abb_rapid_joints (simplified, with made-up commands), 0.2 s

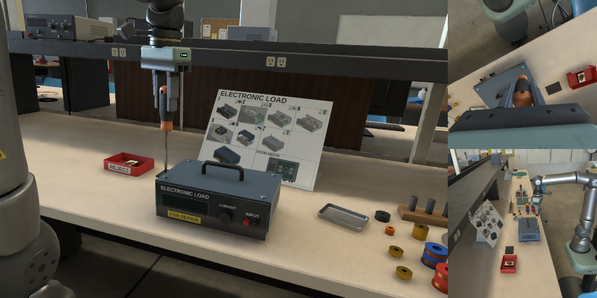R joints -1 -7 -7 102 -1 85 -164, 388 -46 279, 0 0 -100, 38 93 0, 31. Torso joints 442. Base. Camera -194 -362 388, 91 28 -30, 31 -95 6
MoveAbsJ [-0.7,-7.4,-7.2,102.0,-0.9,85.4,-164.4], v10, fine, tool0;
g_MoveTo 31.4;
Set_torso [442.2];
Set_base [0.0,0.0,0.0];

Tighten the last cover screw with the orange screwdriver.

MoveAbsJ [-0.6,-7.4,-7.2,103.7,-0.9,83.7,-163.4], v60, fine, tool0;
g_MoveTo 21.9;
Set_base [-0.1,0.0,0.0];
